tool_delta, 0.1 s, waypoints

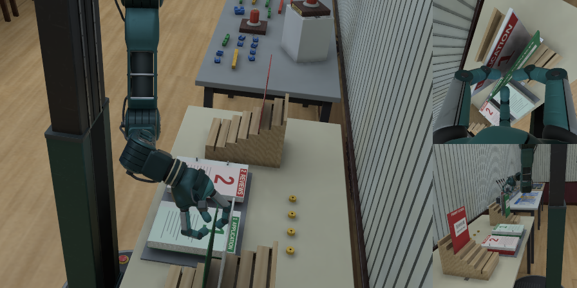R 41 849 893, 45 89 -6, -88 46 13, 26, tips 0 -17 144, 20 12 136, -20 12 137. Base. Camera 1900, 3 57 82, 100 -6 0

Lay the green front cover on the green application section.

R500511519500500500499t500501498i500500500m500500500 B500500500
